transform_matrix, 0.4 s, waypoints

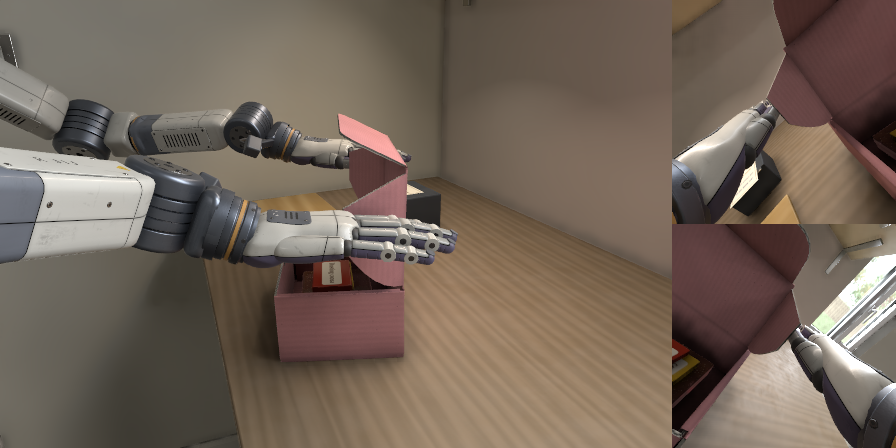R 661 -206 935, 47 -6 -88, 87 -12 48, 29, tips 55 104 74, 27 143 97, 5 153 102, -18 145 97, -40 123 85. L 758 158 933, 44 -15 -88, -84 27 -47, 29, tips 55 -104 74, 27 -143 97, 5 -153 102, -17 -145 97, -40 -123 85. Base. Camera 538 -648 1181, 21 92 -33, 97 -23 -4
right matrix: 0.132 0.871 0.473 0.661 0.991 -0.117 -0.062 -0.206 0.001 0.477 -0.879 0.935; gripper: 0.029; thumb: 0.055 0.104 0.074; index: 0.027 0.143 0.097; middle: 0.005 0.153 0.102; ring: -0.018 0.145 0.097; little: -0.040 0.123 0.085
left matrix: -0.308 -0.842 0.443 0.758 -0.952 0.271 -0.146 0.158 0.003 -0.466 -0.885 0.933; gripper: 0.029; thumb: 0.055 -0.104 0.074; index: 0.027 -0.143 0.097; middle: 0.005 -0.153 0.102; ring: -0.017 -0.145 0.097; little: -0.040 -0.123 0.085
base: 0.000 0.000 0.000

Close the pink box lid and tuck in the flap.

right matrix: 0.123 0.873 0.473 0.662 0.992 -0.108 -0.058 -0.182 0.001 0.476 -0.879 0.936; thumb: 0.054 0.105 0.074; middle: 0.004 0.153 0.102; little: -0.039 0.123 0.085
left matrix: -0.315 -0.839 0.443 0.733 -0.949 0.277 -0.150 0.129 0.003 -0.468 -0.884 0.933; thumb: 0.056 -0.104 0.074; middle: 0.004 -0.153 0.102; ring: -0.017 -0.145 0.098
